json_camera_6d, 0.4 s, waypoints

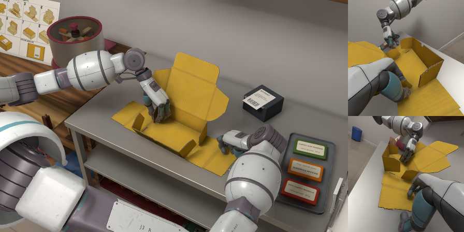R 203 156 1442, -5 66 75, -51 -66 55, 33, tips 23 21 138, 23 96 140, 9 54 93. L -71 5 1598, -1 75 67, -82 -39 42, 0, tips 22 -49 152, 26 -66 154, 6 -65 152. Base. Camera 1085, -2 -75 -66
{"right": {"position": [0.203, 0.156, 1.442], "rotation": [-0.856, 0.356, -0.374, -0.514, -0.658, 0.550], "gripper": 0.033, "thumb": [0.023, 0.021, 0.138], "index": [0.023, 0.096, 0.140], "middle": [0.009, 0.054, 0.093]}, "left": {"position": [-0.071, 0.005, 1.598], "rotation": [-0.578, 0.538, -0.614, -0.816, -0.394, 0.424], "gripper": 0.000, "thumb": [0.022, -0.049, 0.152], "index": [0.026, -0.066, 0.154], "middle": [0.006, -0.065, 0.152]}, "base": [0.000, 0.000, 0.000]}

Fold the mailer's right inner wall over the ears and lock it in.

{"right": {"position": [0.195, 0.153, 1.452], "rotation": [-0.857, 0.347, -0.382, -0.512, -0.662, 0.548], "gripper": 0.034, "thumb": [0.023, 0.021, 0.138], "index": [0.024, 0.095, 0.139], "middle": [0.009, 0.054, 0.093]}, "left": {"position": [-0.071, 0.018, 1.612], "rotation": [-0.583, 0.527, -0.619, -0.812, -0.414, 0.412], "gripper": 0.000, "thumb": [0.025, -0.077, 0.140], "index": [0.028, -0.048, 0.146], "middle": [0.007, -0.060, 0.150]}, "base": [0.000, 0.000, 0.000]}
